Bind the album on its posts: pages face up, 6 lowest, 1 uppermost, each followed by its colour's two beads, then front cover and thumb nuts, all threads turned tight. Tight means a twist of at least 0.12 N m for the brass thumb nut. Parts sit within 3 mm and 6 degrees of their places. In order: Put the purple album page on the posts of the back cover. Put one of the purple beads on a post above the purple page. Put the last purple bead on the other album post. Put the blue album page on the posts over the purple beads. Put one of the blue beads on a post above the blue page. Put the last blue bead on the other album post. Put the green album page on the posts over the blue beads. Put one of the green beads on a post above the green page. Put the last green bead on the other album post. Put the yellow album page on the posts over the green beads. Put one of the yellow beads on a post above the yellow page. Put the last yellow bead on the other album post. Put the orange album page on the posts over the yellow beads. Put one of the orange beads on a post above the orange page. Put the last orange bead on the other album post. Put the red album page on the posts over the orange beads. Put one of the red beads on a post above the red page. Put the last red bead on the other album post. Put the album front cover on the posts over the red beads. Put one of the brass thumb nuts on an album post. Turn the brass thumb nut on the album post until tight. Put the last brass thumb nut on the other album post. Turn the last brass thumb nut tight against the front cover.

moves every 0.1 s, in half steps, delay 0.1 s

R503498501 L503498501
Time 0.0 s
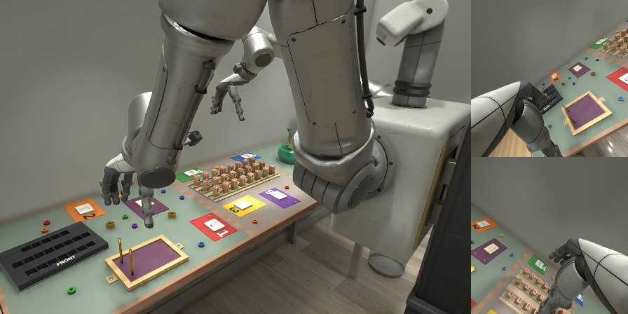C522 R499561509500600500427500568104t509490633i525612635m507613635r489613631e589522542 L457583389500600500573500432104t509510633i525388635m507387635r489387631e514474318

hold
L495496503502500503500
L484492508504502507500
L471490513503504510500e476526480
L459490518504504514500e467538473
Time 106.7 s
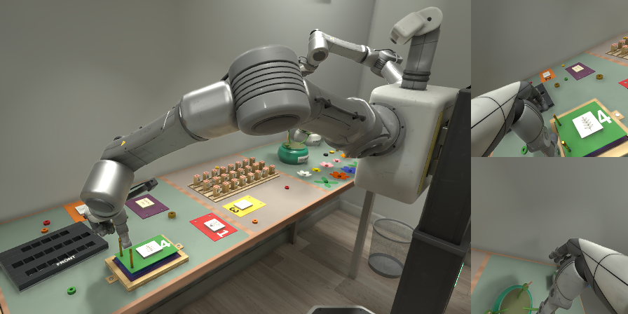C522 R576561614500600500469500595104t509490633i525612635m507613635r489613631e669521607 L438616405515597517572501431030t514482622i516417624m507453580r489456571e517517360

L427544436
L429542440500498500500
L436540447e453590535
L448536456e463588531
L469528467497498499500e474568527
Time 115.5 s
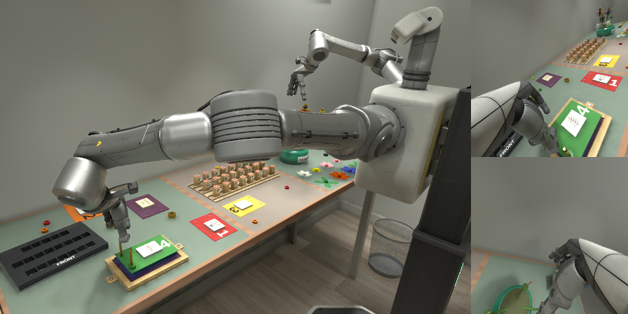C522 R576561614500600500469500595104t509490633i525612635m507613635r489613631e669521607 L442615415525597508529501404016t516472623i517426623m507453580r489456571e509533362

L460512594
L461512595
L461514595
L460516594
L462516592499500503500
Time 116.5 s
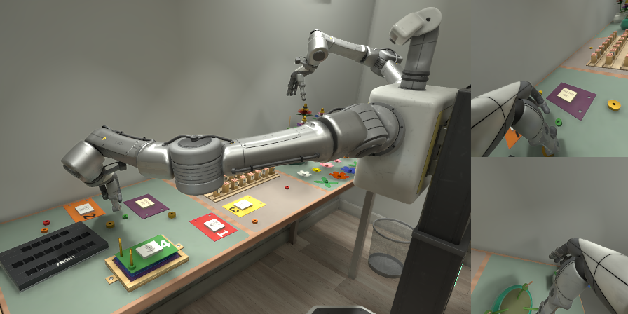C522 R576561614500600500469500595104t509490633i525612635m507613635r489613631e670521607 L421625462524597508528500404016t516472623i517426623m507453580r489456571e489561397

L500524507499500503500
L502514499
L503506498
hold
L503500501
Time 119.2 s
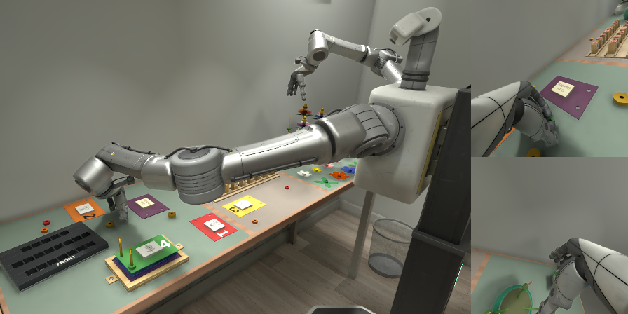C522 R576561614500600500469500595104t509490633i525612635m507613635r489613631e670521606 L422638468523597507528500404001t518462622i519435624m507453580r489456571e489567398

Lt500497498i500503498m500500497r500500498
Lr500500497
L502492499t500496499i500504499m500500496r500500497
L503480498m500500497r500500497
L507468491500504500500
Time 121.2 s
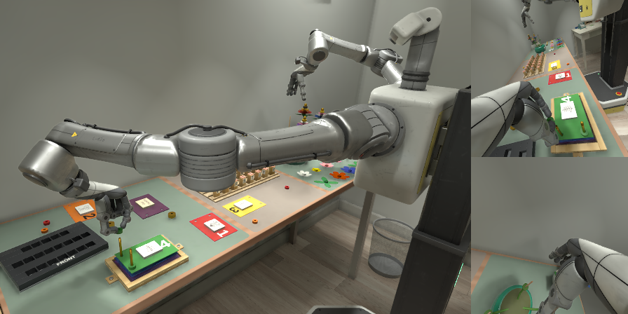C522 R576561614500600500469500595104t509490633i525612635m507613635r489613631e670521607 L438613413521597490454500411001t518462622i518435624m507453573r489455566e495550380

L504500495498502501500
hold
L504498500
hold
hold
hold
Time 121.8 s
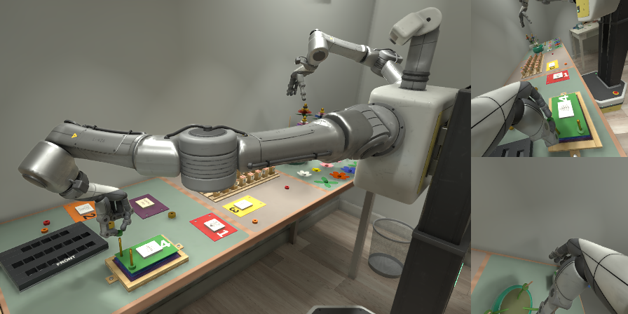C522 R576561614500600500469500595104t509490633i525612635m507613635r489613631e670521607 L438614411521597488453500412002t518462623i519436624m507453573r489455565e496550379

L503502501
L504506500499500498500
L504506500
L503506501500500500500
L503504501t500496499
L504502500t500496499
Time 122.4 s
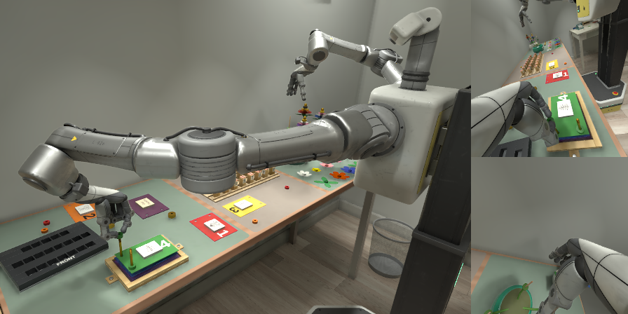C522 R576561614500600500469500595104t509490633i525612635m507613635r489613631e670521607 L438616411522597488453500412002t518462623i519436624m507453573r489455565e495551380

L504502500t500496499
L504504500t500496499
L503510501t500496499
L503514501t500495498
L502522499t500495498
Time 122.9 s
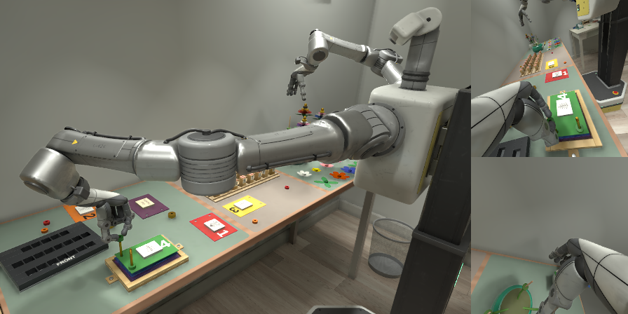C522 R576561614500600500469500595104t509490633i525612635m507613635r489613631e670521607 L439618411521597488453500412002t518462623i519436624m507453573r489455565e495552380

L502530499t500496498
L504534500t500496499
L504530500t500496499
L503524501t500495499
L503518501t500495498
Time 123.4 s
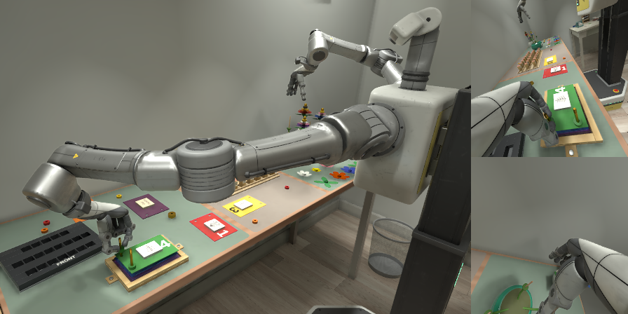C522 R576561614500600500469500595104t509490633i525612635m507613635r489613631e670521607 L439626411522597488453500412002t518462623i519436624m507453573r489455565e495557382

L503510501t500496498
L503504501t499496498
Lt499496498
Lt499495499
Lt499495499
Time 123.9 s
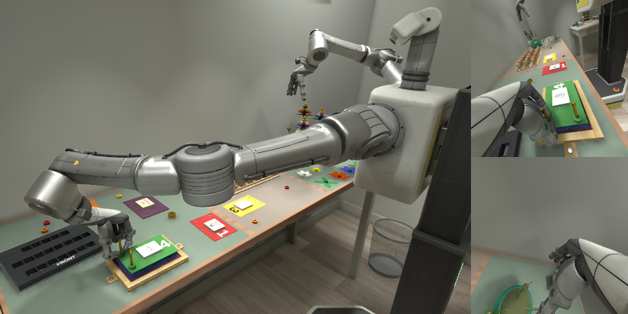C522 R576561614500600500469500595104t509490633i525612635m507613635r489613631e670521606 L438629411521597488453500412002t518462623i519436624m507453573r489455565e494559383

Lt499495499
L504498500t499497499i500503499
Lt500499499i500501499
L503498501t500501500i500499500
L503500501
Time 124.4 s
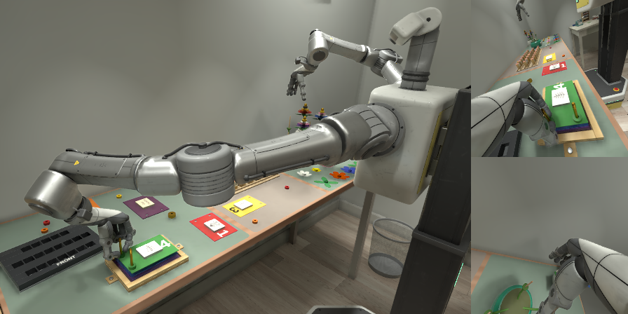C522 R576561614500600500469500595104t509490633i525612635m507613635r489613631e670521607 L439630411521597488453500412002t518462623i518436624m507453573r489455565e494559383

Lt500502500i500499500
Lt499504500i499497500m500500502r500501502
L504494500t499506500i499495500m500500503r500501503
L504478500t499507499i499492499r500501504
L503460501t499509499i499491499m500500502r500500504
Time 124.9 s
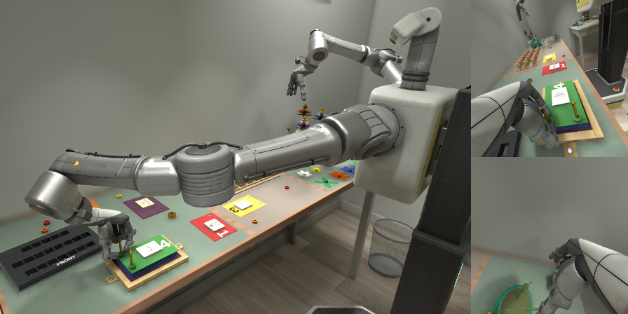C522 R576561614500600500469500595104t509490633i525612635m507613635r489613631e670521607 L439630411521597488453500412007t517466623i518432624m507453575r489456567e494559383

L504438502501504502500t499510500i499490500m500500504
L511426507501510502500t498511500i499490501r500500502
L530444527500520500500t498510503i499490504m500500503e504468491
L549470547502532499500i500494502e503476493
L557492557503538501500i500497501
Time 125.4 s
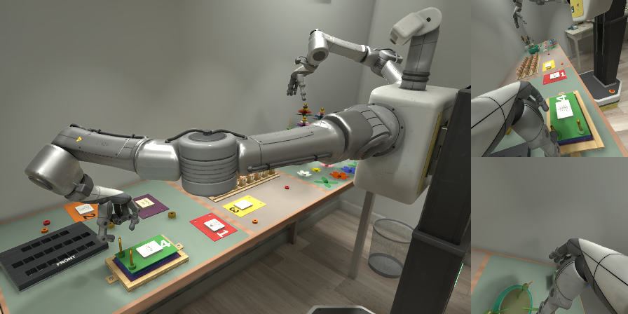C522 R576561614500600500469500595104t509490633i525612635m507613635r489613631e670521606 L441616414519597487446499416030t514481623i516417625m507453580r489457571e496551379

L559502560503538501500
L559508560503536501500
L560508557503536501500
L560510557503536501500
L560510557502536499500
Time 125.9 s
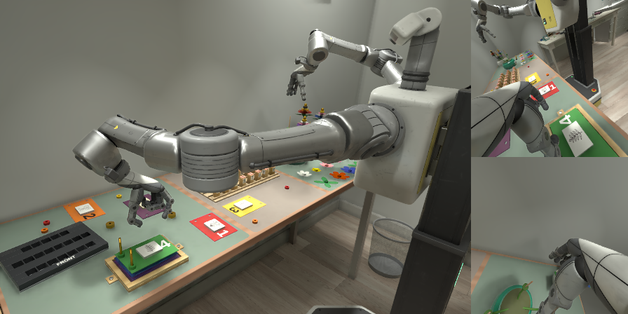C522 R576561614500600500469500595104t509490633i525612635m507613635r489613631e670521607 L456616430512598483420499440034t514484625i516414626m507453580r489457571e496550378

L558510558502538499500
L558510558503538501500
L558508558503536501500
L559508556503536501500e483520538
L559510556503536501500
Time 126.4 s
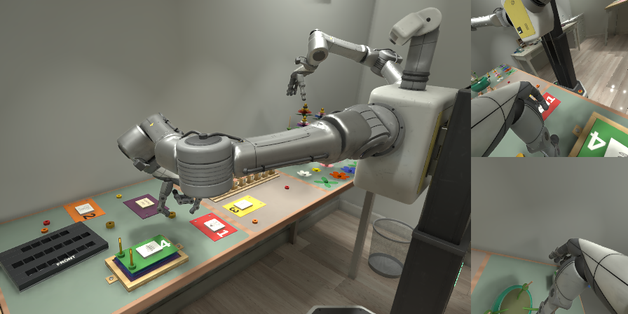C522 R576561614500600500469500595104t509490633i525612635m507613635r489613631e670521607 L471619446505598481404499472034t514484625i516414626m507453580r489457571e493556384

L558508558503536498500
L558510559503536498500
L559510556502536499500e483524554
L559510556503536501500e480506561
L559508556503538501500e481502565
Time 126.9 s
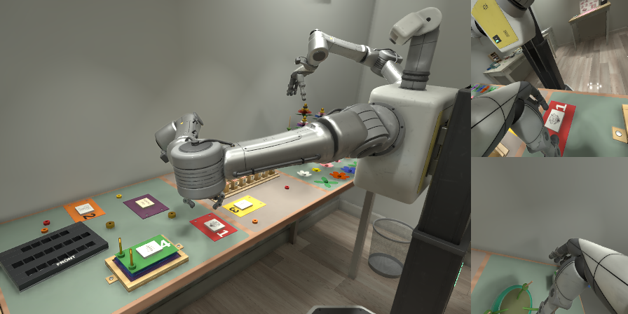C522 R576561614500600500469500595104t509490633i525612635m507613635r489613631e670521607 L487623462499598482400500507034t514484625i516414626m507453580r489457571e489562396

L557508557503538498500e482504571
L557510557503536498500e484502575
L556510555502536499500e487504580
L558508554502536499500e490500581
L558510554503536498500e494500587
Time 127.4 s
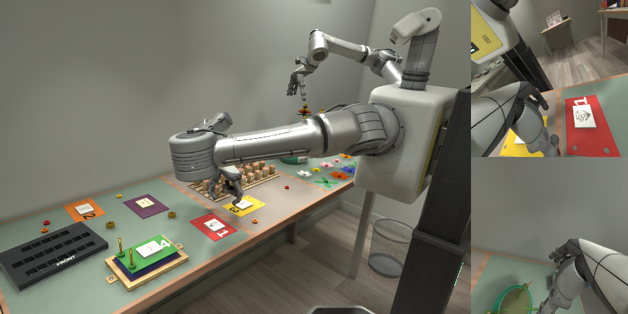C522 R576561614500600500469500595104t509490633i525612635m507613635r489613631e670521606 L502626478493599485409500542034t514484625i516414626m507453580r489457571e485562415

L555512553503536498500e496496584
L546512547502530499500e499494577
L539512538502524499500e504504565
L526512524502518499500e505510544
L516510511502512499500
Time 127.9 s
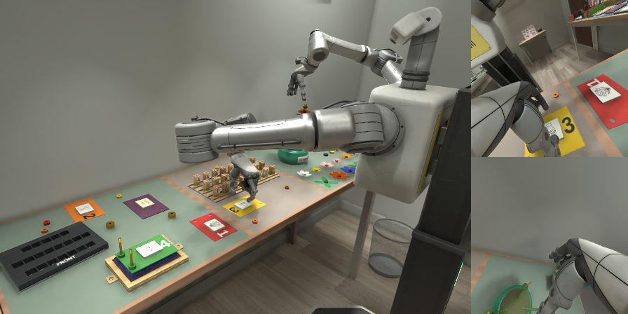C522 R576561614500600500469500595104t509490633i525612635m507613635r489613631e670521607 L515629492490599489426500567034t514484625i516414626m507453580r489457571e484561436

L508506505
L503504501502502499500
hold
L501500497500500500500
hold
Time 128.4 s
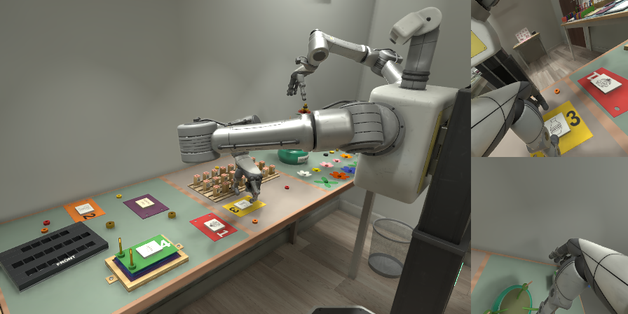C522 R576561614500600500469500595104t509490633i525612635m507613635r489613631e670521606 L517632494490599491430500572034t514484625i516414626m507453580r489457571e485563439

hold
hold
hold
L501500497
L500500496
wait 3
L499506498
L499512498
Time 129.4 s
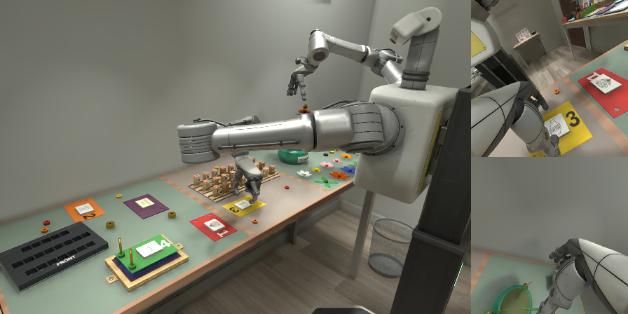C522 R576561614500600500469500595104t509490633i525612635m507613635r489613631e670521606 L517632494490599491430500572034t514484625i516414626m507453580r489457571e485563439

L501516497
L501518497
L501516497
L501512497
L502508499
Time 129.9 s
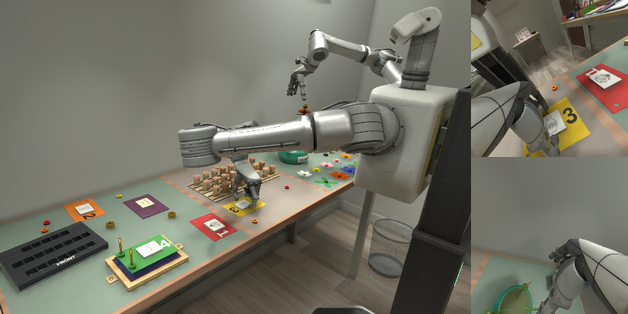C522 R576561614500600500469500595104t509490633i525612635m507613635r489613631e670521606 L517637493490599490430500572034t514484625i516414626m507453580r489457571e485566439

L502504499
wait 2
Lt501498498i500502498
Lt501495497i500506498
L501498497
Li500505499
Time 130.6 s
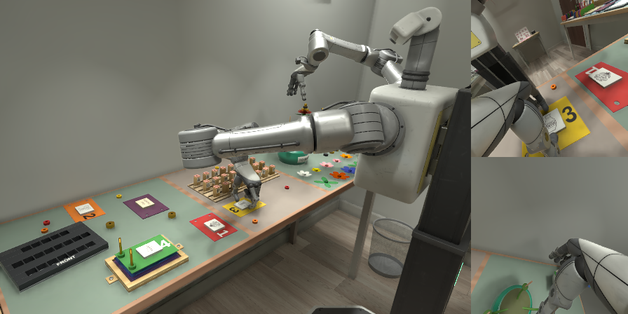C522 R576561614500600500469500595104t509490633i525612635m507613635r489613631e670521606 L517638493490599491430500572029t514481623i516418624m507453580r489457571e485567439

hold
Li501506500
Lt500498500
Li501505500
Lt500497500i500505500
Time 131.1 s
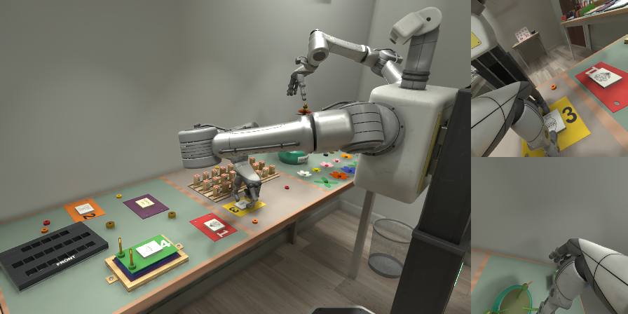C522 R576561614500600500469500595104t509490633i525612635m507613635r489613631e670521606 L517637493490599491430500572023t515479622i518426624m507453580r489457571e485567439

Lt500498499i500502499
Lt500495499i500505498m500500498r500500498
Lt500494499i501505498m500500496r500500497
Lt500493499i501507498r500500497
L501492497t500492499i501508498m500500497r500500497
L501484497t500491498i501508497m500500497r500500497
